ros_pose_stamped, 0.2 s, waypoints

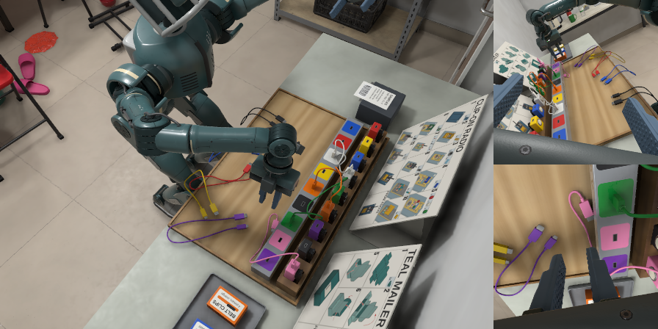R 556 -303 137, 1 -22 -97, 100 5 0, 25. L 477 287 305, -7 -98 -19, -77 18 -61, 110. Base. Camera 774 -768 1081, -29 47 -84, 85 52 0
right_pose: {position: {x: 0.5560, y: -0.3032, z: 0.1368}, orientation: {x: 0.684, y: 0.721, z: -0.077, w: 0.081}}
right_gripper: {position: 0.0246}
left_pose: {position: {x: 0.4770, y: 0.2873, z: 0.3046}, orientation: {x: 0.309, y: -0.708, z: 0.561, w: 0.297}}
left_gripper: {position: 0.1100}
base: {forward: 0.0000, left: 0.0000, turn_left: 0.000}

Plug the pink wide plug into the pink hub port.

right_pose: {position: {x: 0.5574, y: -0.2959, z: 0.1149}, orientation: {x: 0.614, y: 0.769, z: -0.113, w: 0.139}}
left_pose: {position: {x: 0.4769, y: 0.2870, z: 0.3048}, orientation: {x: 0.309, y: -0.708, z: 0.561, w: 0.298}}
base: {forward: 0.0000, left: -0.0001, turn_left: 0.000}
